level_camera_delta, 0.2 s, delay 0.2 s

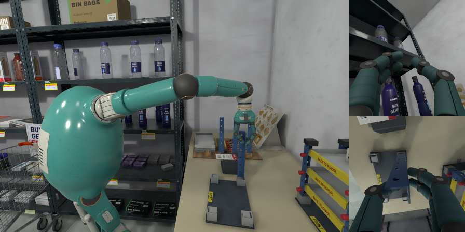R 315 312 845, 5 100 -1, 97 -5 -23, 0, tips 0 -9 145, 12 8 146, -12 8 146. L -405 218 1340, 54 -83 15, 62 27 -73, 15, tips 0 17 145, 12 -15 146, -12 -15 146. Base. Camera 539, -1 21 98, 100 3 0

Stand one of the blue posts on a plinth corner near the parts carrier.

R500501500500500500516t500491500i500507500m500507500 L500500500500500500501t500500500i500500500m500500500 B500500500
